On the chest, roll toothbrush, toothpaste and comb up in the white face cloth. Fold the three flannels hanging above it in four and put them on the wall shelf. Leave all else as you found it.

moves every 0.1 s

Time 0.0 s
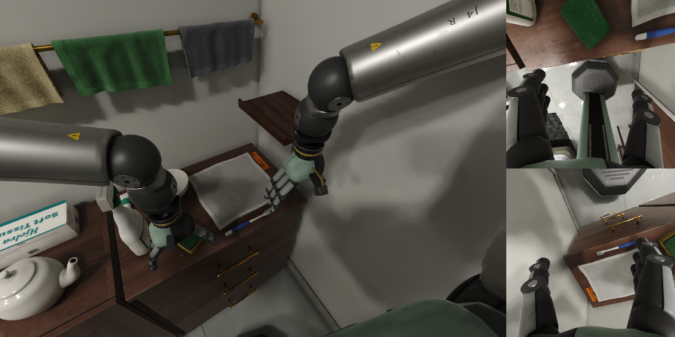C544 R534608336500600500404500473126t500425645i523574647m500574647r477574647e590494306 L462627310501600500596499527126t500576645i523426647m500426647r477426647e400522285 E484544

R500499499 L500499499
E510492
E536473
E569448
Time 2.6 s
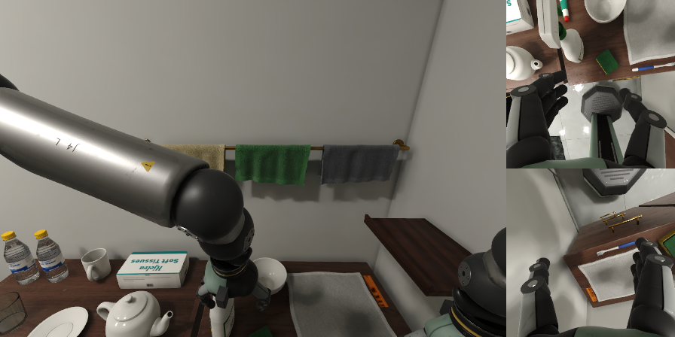C520 R585617301500600500404500528126t500425645i523574647m500574647r477574647e617503246 L495597330501594533597507477078t500553646i523457647m500457647r477457647e424502306 E516520

L479477527507497499500t500490500i500504500m500504500r500504500e478501490
L480479528506497499500t500490500e480503492
L484484523504497499500t500499500i500502500m500502500r500502500e485503495
L488490516503498500500t500489499i500508499m500508499r500508499
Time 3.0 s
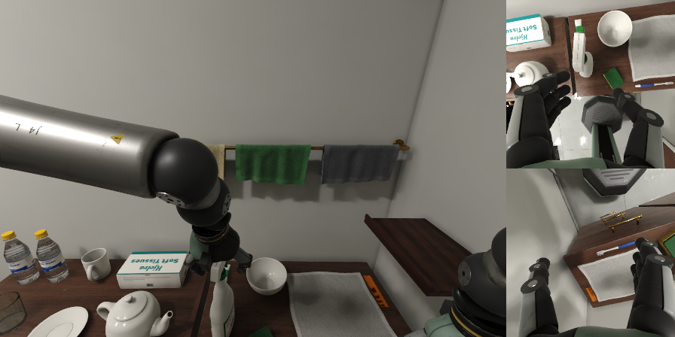C520 R585617301500600500404500528126t500425645i523574647m500574647r477574647e618503246 L486588342501591540598507482065t500544645i523461647m500461647r477461647e415503302 E516520

L494495508t500499500i500501500m500501500r500501500
L498498501501500500500t500496500
L500499499
hold
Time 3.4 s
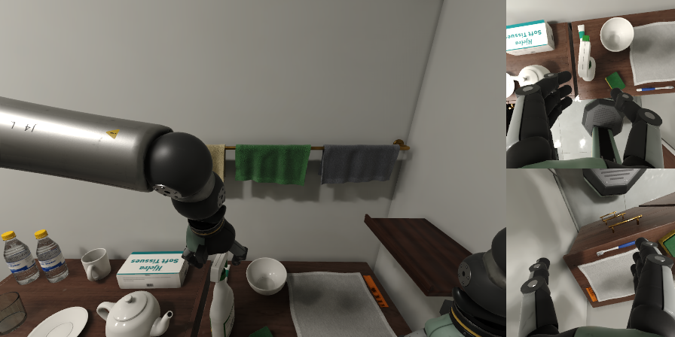C520 R585617301500600500404500528126t500425645i523574647m500574647r477574647e617503246 L485586345501591542598507482060t500540645i523463647m500463647r477463647e414503302 E516520

hold
hold
L499499498
hold
L500499498
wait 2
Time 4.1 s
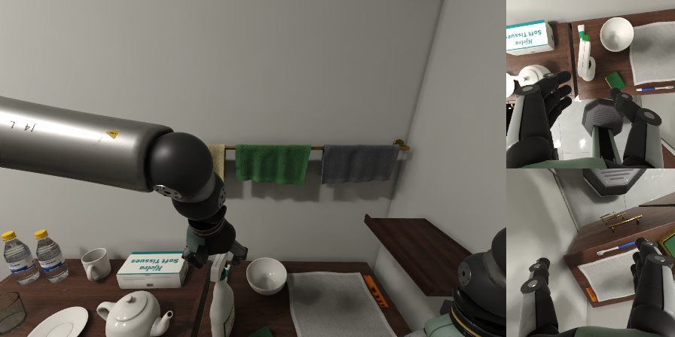C520 R585617301500600500404500528126t500425645i523574647m500574647r477574647e617503246 L485586344501591542598507482060t500540645i523462647m500462647r477462647e414503302 E516520

hold
B500504500
B501515500
B502529500
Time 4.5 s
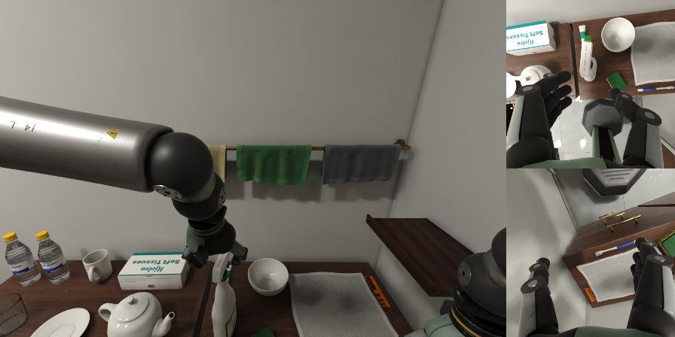C520 R584617302499600500404499528126t500425645i523574647m500574647r477574647e617503246 L484586345500591542598508482060t500540645i523462647m500462647r477462647e413503302 E516520

B504543499
B504552500
B504556500
B504554500
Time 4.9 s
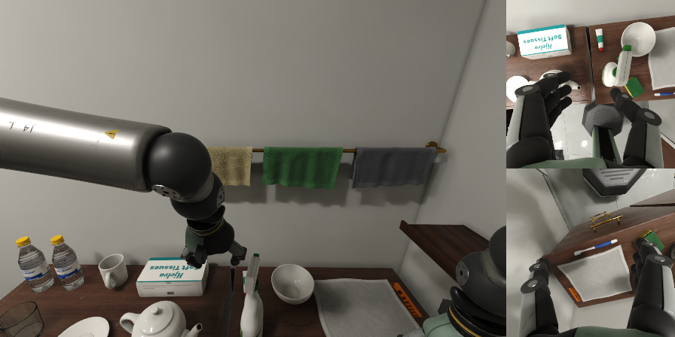C520 R585616301501600500404501528126t500425645i523574647m500574647r477574647e621503244 L485587344501591542598507482060t500540645i523462647m500462647r477462647e417503300 E516520

B504547499
B503534499
B501519500
hold
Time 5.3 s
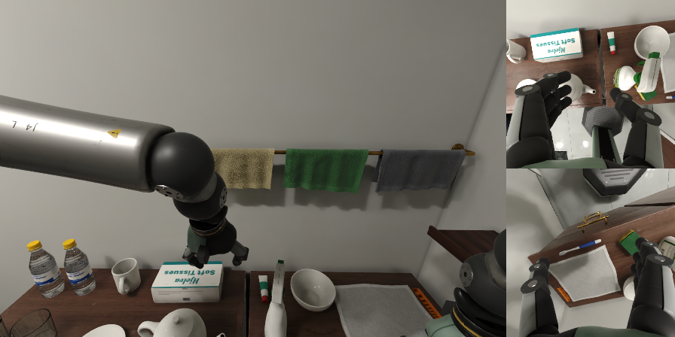C520 R586617301501600500404501528126t500425645i523574647m500574647r477574647e620503244 L486587344501591542598507482060t500540645i523462647m500462647r477462647e417503301 E516520

hold
hold
hold
hold
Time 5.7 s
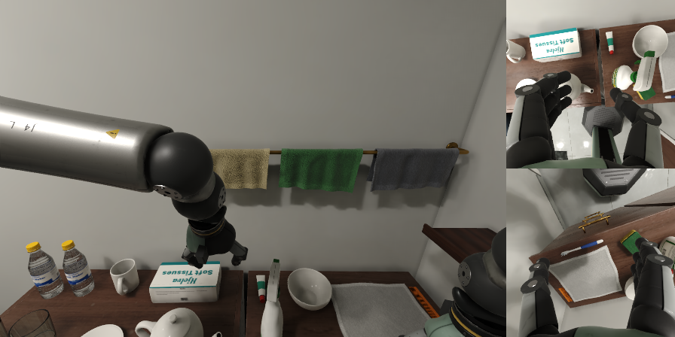C520 R585617301500600500404500528126t500425645i523574647m500574647r477574647e617503246 L485586344501591542598507482060t500540645i523462647m500462647r477462647e413503302 E516520

hold
hold
hold
hold
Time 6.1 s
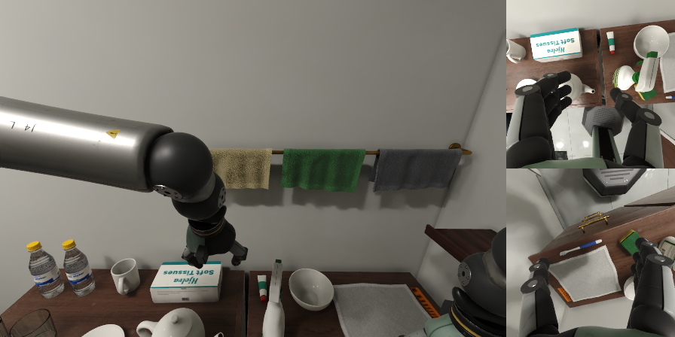C520 R585617301500600500404500528126t500425645i523574647m500574647r477574647e617503246 L485586344501591542598507482060t500540645i523462647m500462647r477462647e414503302 E516520

hold
R500499499
R502498499
R505497499501499500500
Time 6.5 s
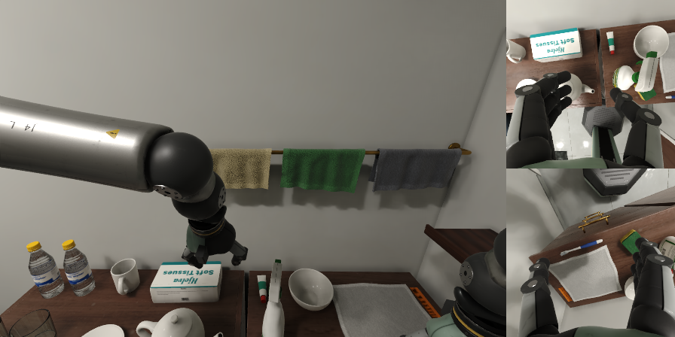C520 R586616301500600500404500528126t500425645i523574647m500574647r477574647e618503245 L485586344501591542598507482060t500540645i523462647m500462647r477462647e414503302 E516520

R507497499502498499500
R509496499502498499500e500497494
R512494499502498499500e500496491
R514494498503497499500e502497488
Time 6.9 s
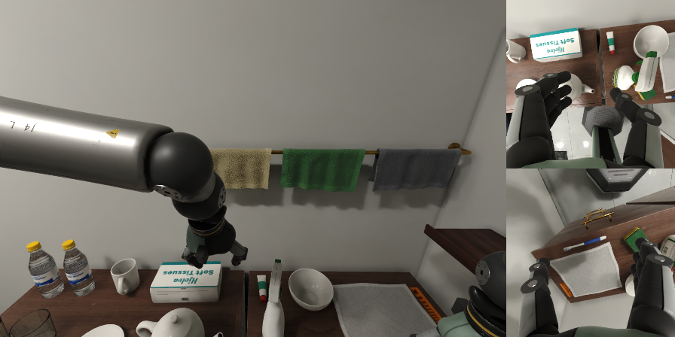C520 R591615301501600504403500525126t500425645i523574647m500574647r477574647e618502241 L485586344501591542598507482060t500540645i523462647m500462647r477462647e414503302 E516520

R515493498503496499500e503497486
R517493497503496499500e504498485
R519492497504496499500e504498483
R520492496504495499500e504498481
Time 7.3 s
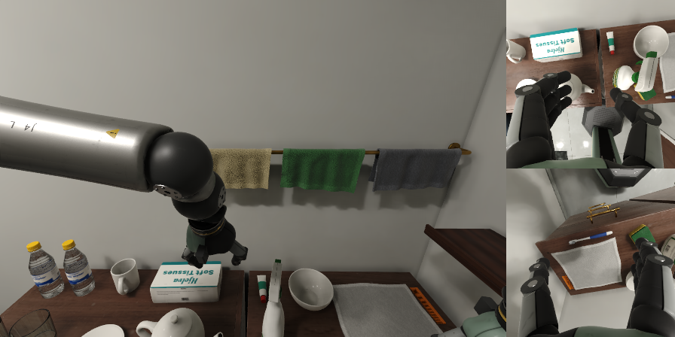C520 R599612301502600509402500519126t500425645i523574647m500574647r477574647e620501234 L485586344501591542598507482060t500540645i523462647m500462647r477462647e414503302 E516520

R521492495504495499500e504499480
R522492494504494499500e505500478
R521492494505494499500e505500477
R521492493505493498500e505501475
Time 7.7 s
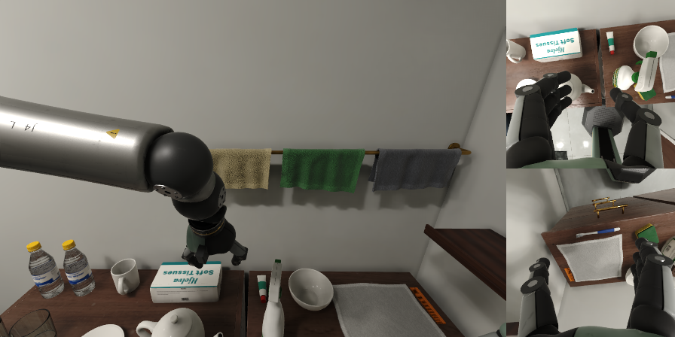C520 R608609299502599516400500509126t500425645i523574647m500574647r477574647e623501223 L485586344501591542598507482060t500540645i523462647m500462647r477462647e414503302 E516520

R522492491505492498500e505504474
R522493491506492499500e506506472
R520495491507492499500e507507472
R519497490507491498500e507510472
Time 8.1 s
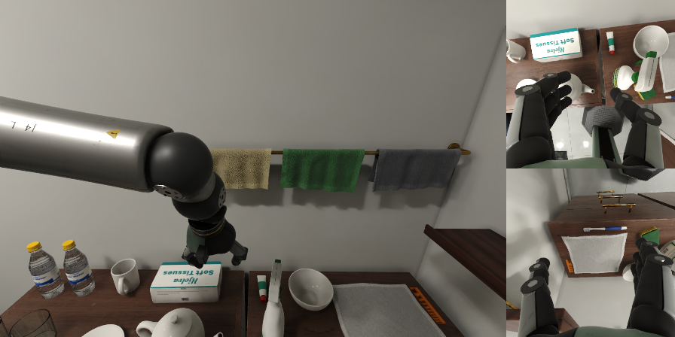C520 R618606295501597526400502496126t500425645i523574647m500574647r477574647e625504210 L485587344501591542598507482060t500540645i523462647m500462647r477462647e414503302 E516520

R519498491507492498500e507513472
R518499492508492498500
R516501494508493498500
R515505495509494498500e511523475
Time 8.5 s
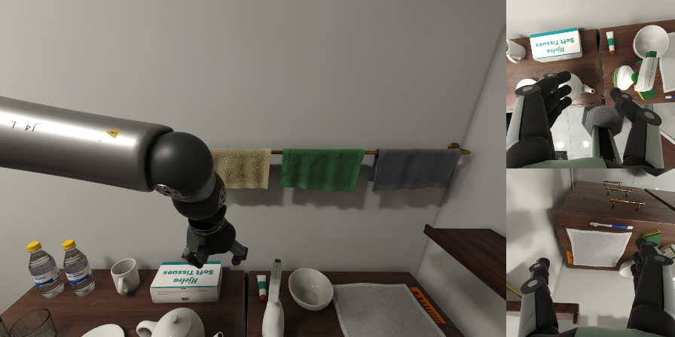C520 R625606293500594535401505486126t500425645i523574647m500574647r477574647e629511197 L485586345501591542598507482060t500540645i523462647m500462647r477462647e414503302 E516520

R515508498510495498500e513529476
R513510500510496497500e513532479
R511512503510498497500e513536483
R507515507509498497500e515540488
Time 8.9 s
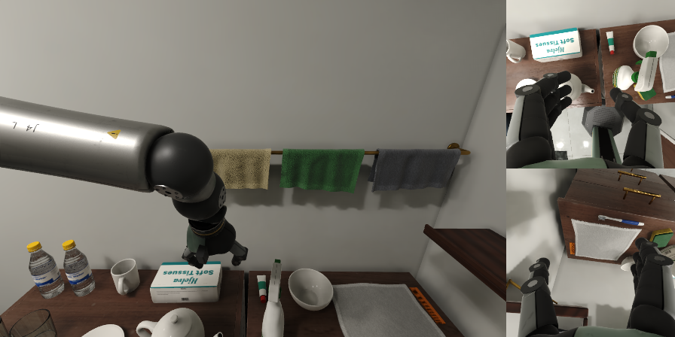C520 R631612294500586551403512481126t500425645i523574647m500574647r477574647e634525186 L485587345501591542598507482060t500540645i523462647m500462647r477462647e414503302 E516520

R504517511509498497500e515541493
R500518514509498497500e514541498
R495518517508498496500e514542502
R489518520507497495500e514543509
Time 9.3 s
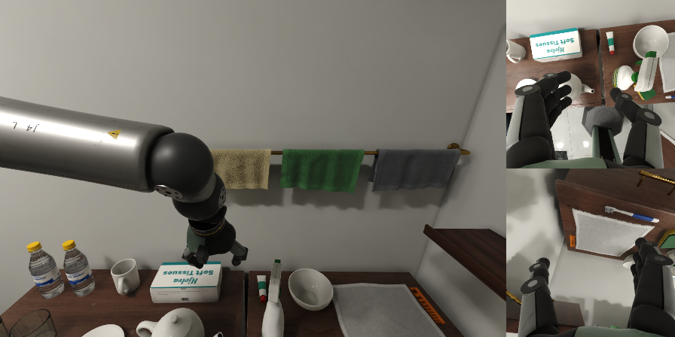C520 R631620300502580560404518479126t500425645i523574647m500574647r477574647e640543185 L485587345501591542598507482060t500540645i523462647m500462647r477462647e414503302 E516520

R484517522506495494500e512538516
R480515525506494493500e511534519
R477514526505493492500e511534525
R474510528505492490500
